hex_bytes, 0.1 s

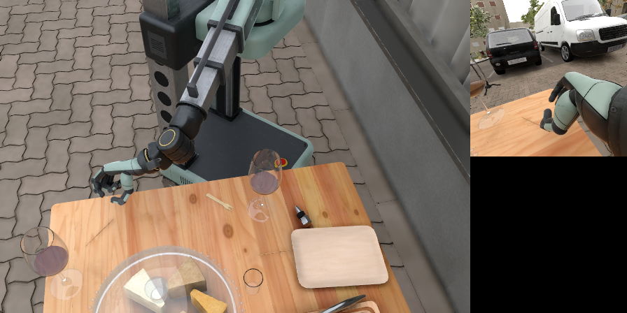R -310 942 618, -37 72 -58, -90 -12 43, 9, tips 18 30 106, 18 64 107, 6 43 74, -10 40 65. Camera 1014, 1 78 63, 100 -1 0

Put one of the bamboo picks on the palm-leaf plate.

7E17EE83A83D7E57EEE74800800800800800800800800800800800800
